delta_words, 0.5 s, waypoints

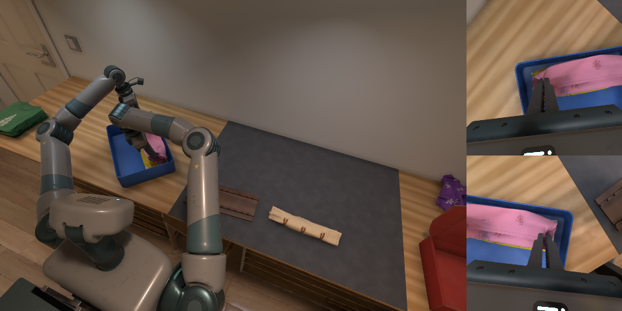R -328 826 746, 19 97 17, 45 7 -89, 8. L -415 821 963, 27 96 -1, 40 -12 -91, 3. Base. Camera 1820, 3 74 67, 100 -3 0

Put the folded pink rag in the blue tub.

R left 1 down 46 tipaway 0 close 1 L down 47 tipaway 0 open 3 B500500500
